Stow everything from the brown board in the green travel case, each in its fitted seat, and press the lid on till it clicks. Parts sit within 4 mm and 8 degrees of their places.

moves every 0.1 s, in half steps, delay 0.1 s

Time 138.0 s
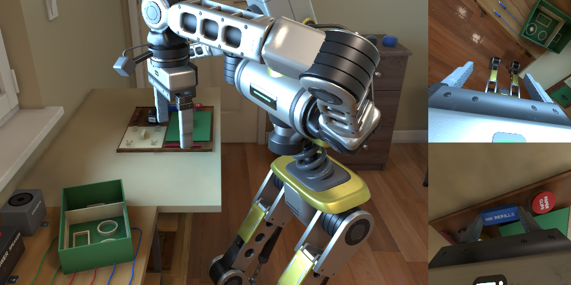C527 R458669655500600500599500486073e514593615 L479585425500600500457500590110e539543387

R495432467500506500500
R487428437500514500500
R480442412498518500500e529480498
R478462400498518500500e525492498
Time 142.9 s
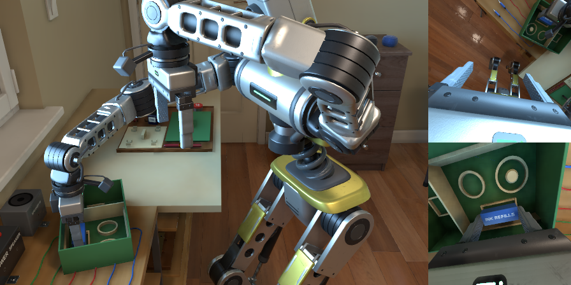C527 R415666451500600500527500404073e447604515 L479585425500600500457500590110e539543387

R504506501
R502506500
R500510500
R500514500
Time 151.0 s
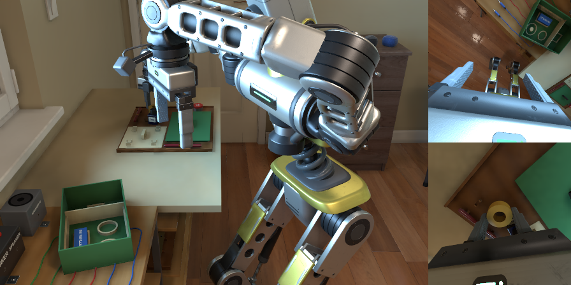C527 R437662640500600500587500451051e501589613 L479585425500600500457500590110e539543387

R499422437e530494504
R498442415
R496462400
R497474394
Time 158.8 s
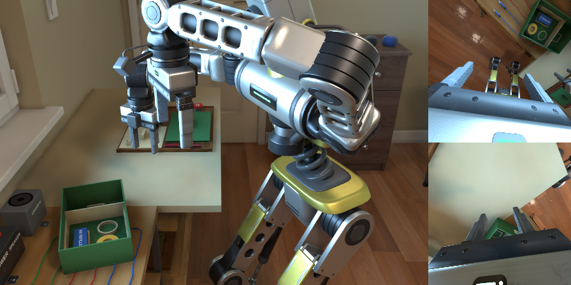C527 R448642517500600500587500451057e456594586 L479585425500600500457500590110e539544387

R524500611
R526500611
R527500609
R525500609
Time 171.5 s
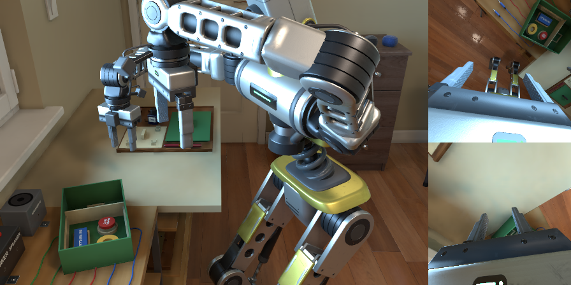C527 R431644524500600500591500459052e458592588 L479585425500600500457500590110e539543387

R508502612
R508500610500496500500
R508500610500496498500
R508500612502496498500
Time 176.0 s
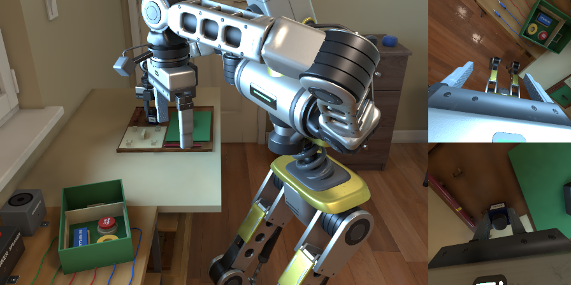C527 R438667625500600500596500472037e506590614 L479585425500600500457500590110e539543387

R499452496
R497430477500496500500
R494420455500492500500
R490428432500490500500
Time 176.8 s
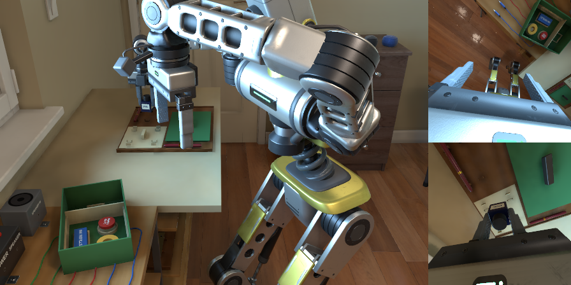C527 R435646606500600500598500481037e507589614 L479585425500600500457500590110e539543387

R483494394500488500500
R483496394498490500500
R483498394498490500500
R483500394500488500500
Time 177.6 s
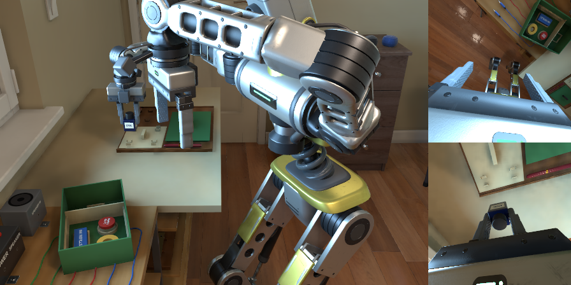C527 R428644560500600500600500497037e483589607 L479585425500600500457500590110e539543387

R481498394500488500500
R483498396500490500500
R483500396500490500500
R483500394500488500500e431500431
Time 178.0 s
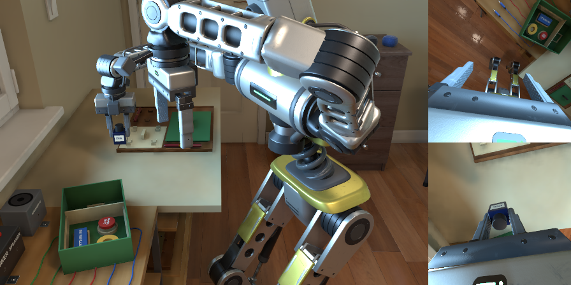C527 R424643538500600500600500505037e466592596 L479585425500600500457500590110e539543387

R483500394498488502500
R483498394498490502500
R483498394500490500500
R483500394500488500500
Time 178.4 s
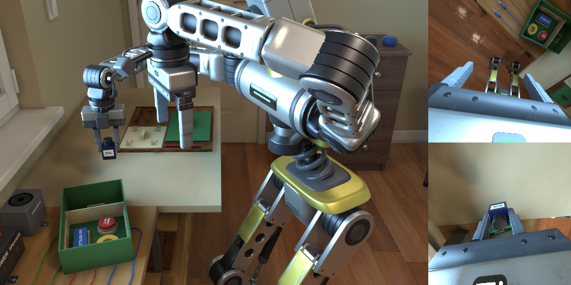C527 R421644515500600500599500513037e452592580 L479585425500600500457500590110e539544387

R483506396500488502500
R484526405500490502500
R487548419498490500500
R492568444498490500500
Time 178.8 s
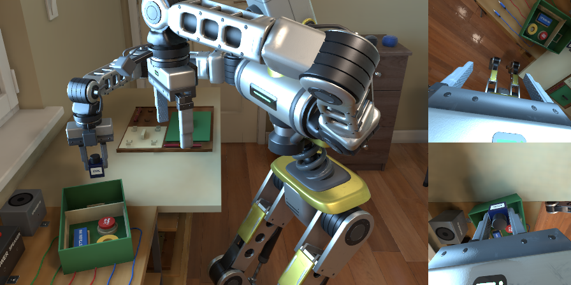C527 R417646493500600501598500521037e444594560 L479585425500600500457500590110e539543387

R494576469500492502500
R498566488
R498546498
R498524500498500500500
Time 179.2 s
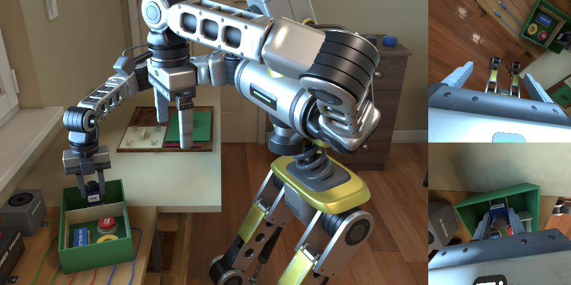C527 R416660484500600501596500527037e442600551 L479585425500600500457500590110e539543387

R500510502
hold
hold
hold
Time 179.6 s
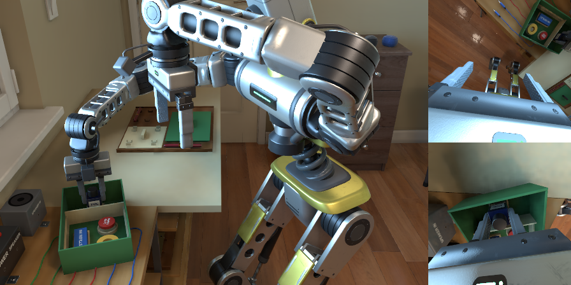C527 R416664484500600500596500527037e443601551 L479585425500600500457500590110e539544387

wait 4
R500502500502500500500
R500506500
R500508500
R500508502
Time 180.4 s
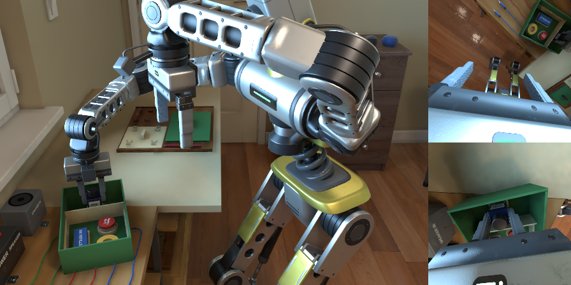C527 R416664484500600501596500527037e443602551 L479585425500600500457500590110e539544387

R500510500
R500512500
R500512500
R500508500
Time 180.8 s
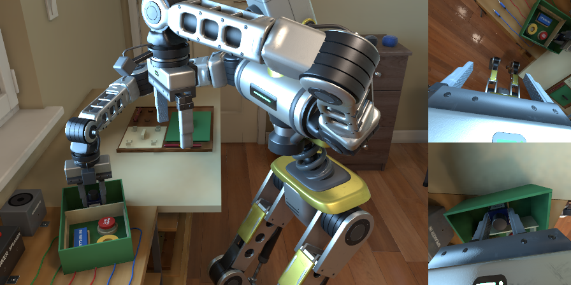C527 R416667485500600501596500527037e443603551 L479585425500600500457500590110e539544387

R500504500
hold
hold
R500502500500500500511
hold
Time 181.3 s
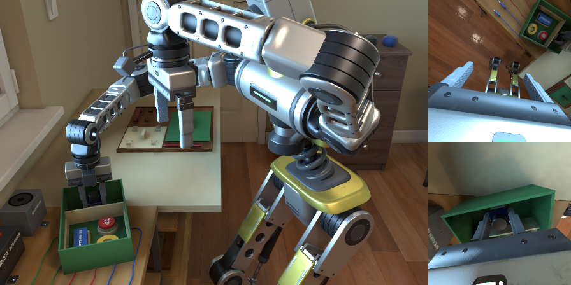C527 R416668485500600501596500527037e443603551 L479585425500600500457500590110e539543387

hold
hold
R500486500
R500462500
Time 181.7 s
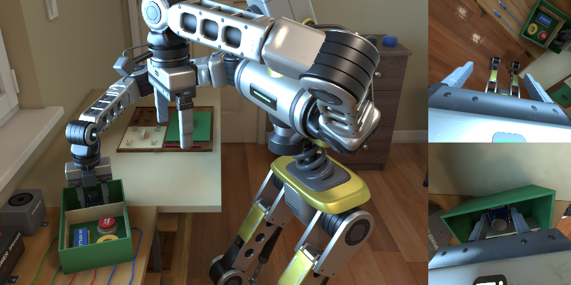C527 R416668485500600501596500527048e443603551 L479585425500600500457500590110e539544387

R503436510
R506422531500502500500
R510426558500506500482
R512444585500508500500
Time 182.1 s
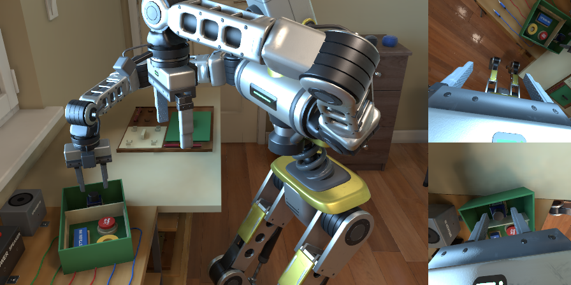C527 R416654489499600500597500526047e443598555 L479585425500600500457500590110e539544387

R515464603500508498500e529476591
R516478610500508498500
R518488612500508498500
R518494612502508500500
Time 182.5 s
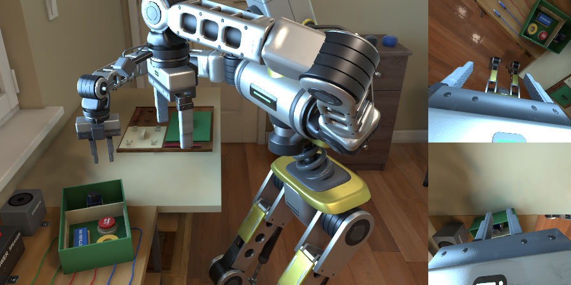C527 R420647511500600500598500520030e449593574 L479585425500600500457500590110e539544387

R518498612502508500500
R518500612500508498500
R518500614500508498500
R518500614500508500500
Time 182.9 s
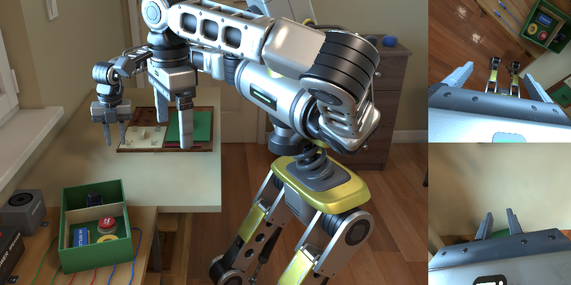C527 R423646535500600500599500514030e462592593 L479585425500600500457500590110e539544387

R518500612500508500500
R516500611500508500500
R516504611500508500500
R518508612500508498500
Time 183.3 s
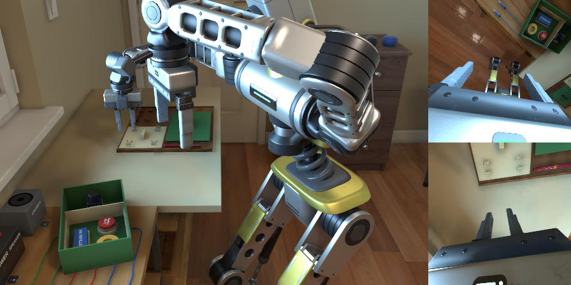C527 R427646560499600500600501508030e480591606 L479585425500600500457500590110e539544387

R518514610502508498500
R516520610502508500500
R514534599500508500500
R512548585500508500500e537500509 Le500500498
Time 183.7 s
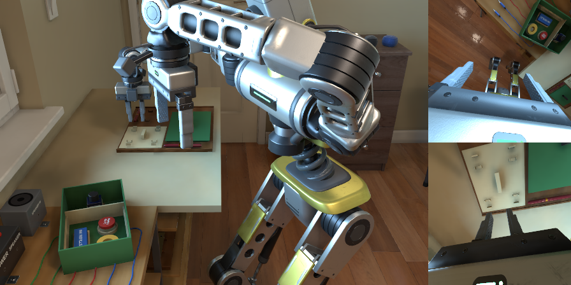C527 R431650583500600500600500502030e495588612 L479585425500600500457500590110e539544387

R509552562
R505546533
R504534513
R500518502
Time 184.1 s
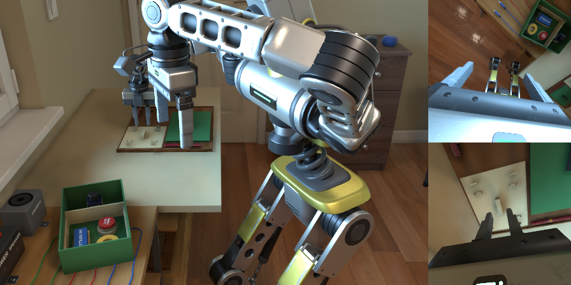C527 R433660594500600500600500499030e500588613 L479585425500600500457500590110e539544387

R498506500500502500500
hold
hold
hold
R500514498
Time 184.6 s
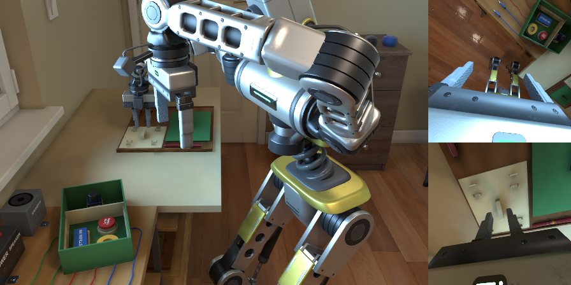C527 R432662594500600500600500498030e500588613 L479585425500600500457500590110e539544387

R500530498
R500536498
R500532498
R500524500
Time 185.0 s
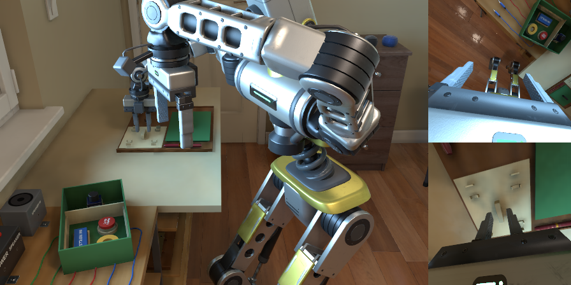C527 R432667594500600500600500498030e498588613 L479585425500600500457500590110e539544387

R500516502
R500508500
hold
R500500500
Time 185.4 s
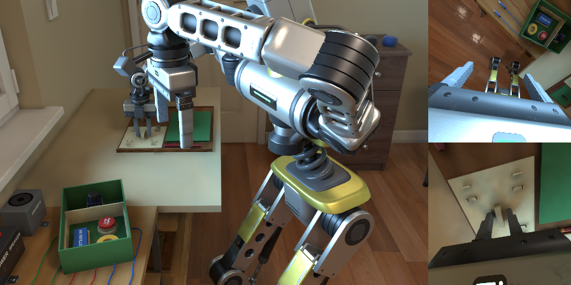C527 R432670594500600500600500498030e497588612 L479585425500600500457500590110e539544387

R500500500500500500470
hold
R500500500
hold
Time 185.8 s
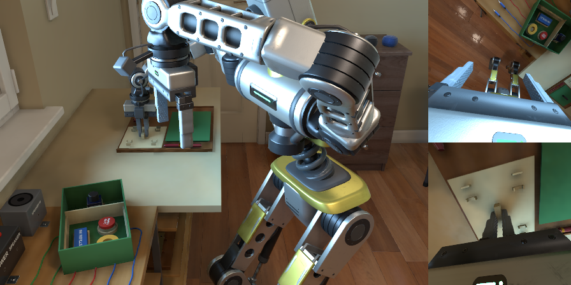C527 R432670594500600500600500498011e497588612 L479585425500600500457500590110e539544387

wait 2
R500476498
R499448494
R498426471500498502500
R496420445500496502500e500504500
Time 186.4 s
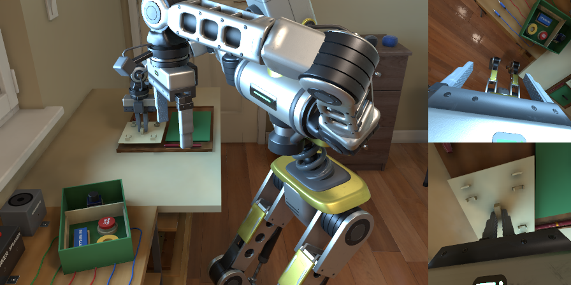C527 R432663593500600500600500498011e498588613 L479585425500600500457500590110e539544387

R495432422500494500500e480508495
R494450404500494500500e463508491
R493468394500494500500e449508487
R492480390500494502500
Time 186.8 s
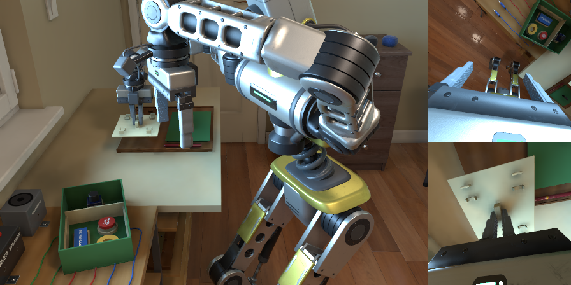C527 R431650575499600500600501503011e495589612 L479585425500600500457500590110e539544387

R492488390498494502500
R494494388498492500500
R494498388498492500500
R492500388500494502500
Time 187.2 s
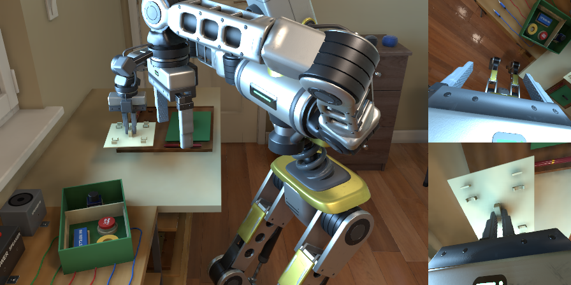C527 R430648551498600500600502508011e481590606 L479585425500600500457500590110e539543387

R492500388500494502500
R492500388500492502500
R492500388e426502429
R494500388498494502500
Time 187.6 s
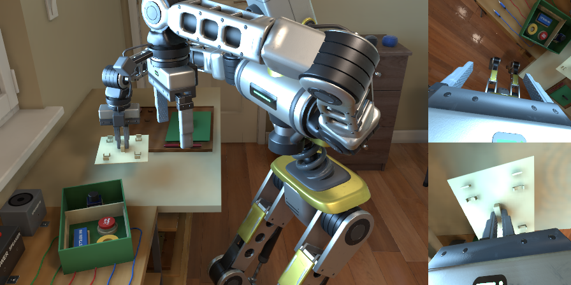C527 R428648527497600500599503513011e464593594 L479585425500600500457500590110e539543387

R492498388498492502500
R492498388500492502500
R494500388500494502500
R494500390500494502500
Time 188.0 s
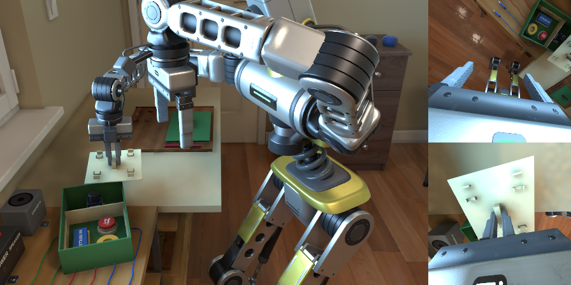C527 R427648502496600500598504518011e450593575 L479585425500600500457500590110e539544387

R492500390500494502500
R492500388498494502500
R494500388498492502500
R494502390500492502500
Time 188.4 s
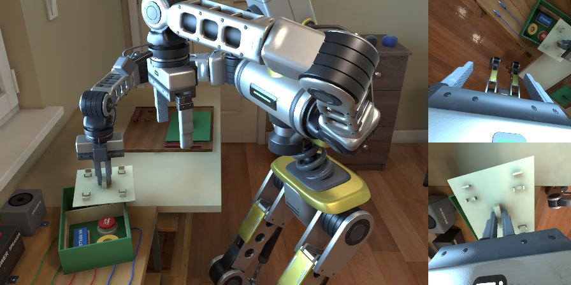C527 R425648478496600499598504522011e442594553 L479585425500600500457500590110e539544387

R493506396500494502500
R493510408498494502500
R495514437
R495518463500498502500
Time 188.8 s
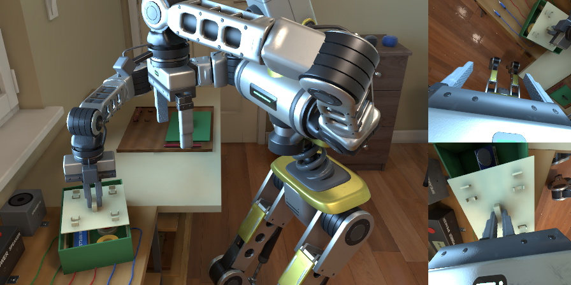C527 R424650457495600499596505526011e442595530 L479585425500600500457500590110e539544387

R496514485
R499508496
hold
hold
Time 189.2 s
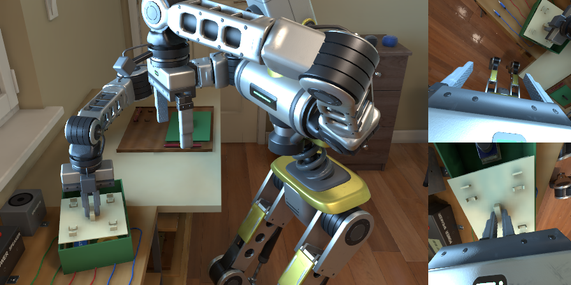C527 R424652454495600499596506527011e443596525 L479585425500600500457500590110e539544387

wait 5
R500506502
R499514504
R502516502
R504512501
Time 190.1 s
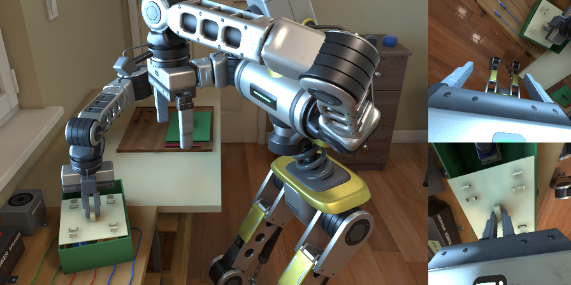C527 R424654455495600499596506527011e443597526 L479585425500600500457500590110e539544387

R504510501500500498500
R502512500
R500518498501500494500
R501524496501500490500
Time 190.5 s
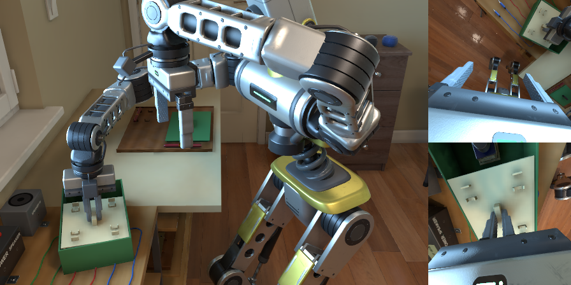C527 R424657455496600499596505527011e443599526 L479585425500600500457500590110e539544387

R501522496
R500518498
R500516500
R500516502
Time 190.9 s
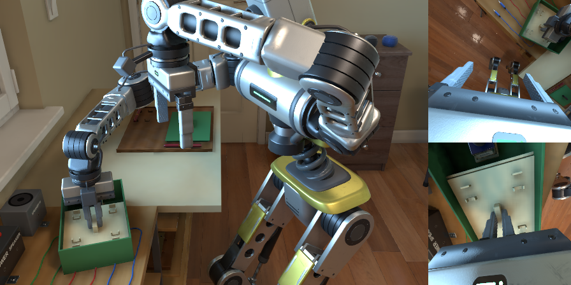C527 R424661454500600500596500527011e444601524 L479585425500600500457500590110e539544387

R500512502
R498508500
hold
hold
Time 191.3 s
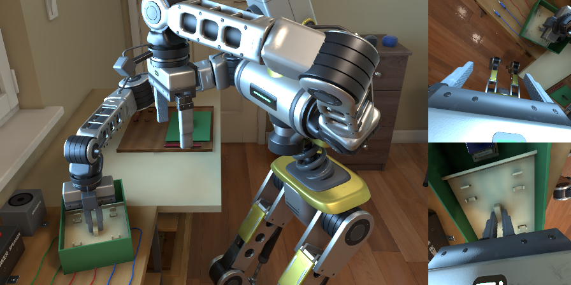C527 R424664454500600500596500527011e444602524 L479585425500600500457500590110e539544387

R500502500500500500500
hold
R500502500500500500511
hold
R500496500
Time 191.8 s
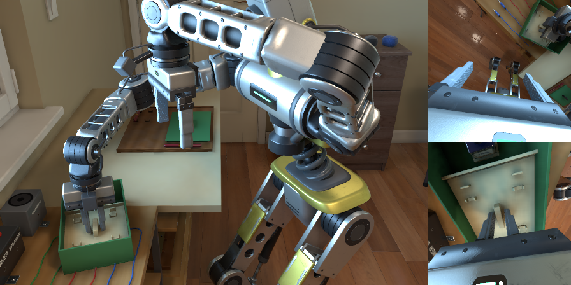C527 R424664454500600500596500527022e444602523 L479585425500600500457500590110e539544387

R500474500
R501452506500502500500
R510438528500514500500
R519434549500526500500
